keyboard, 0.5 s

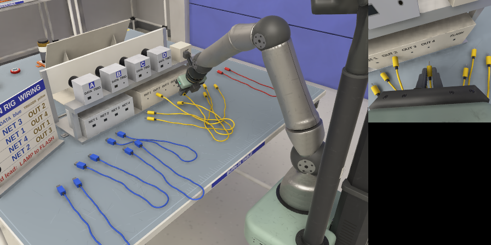R -20 694 1307, -34 79 51, 83 -1 55, 13. Base. Camera 752, -1 54 84, 100 2 0

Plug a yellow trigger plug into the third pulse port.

> a36 r3 s4 q12 x13
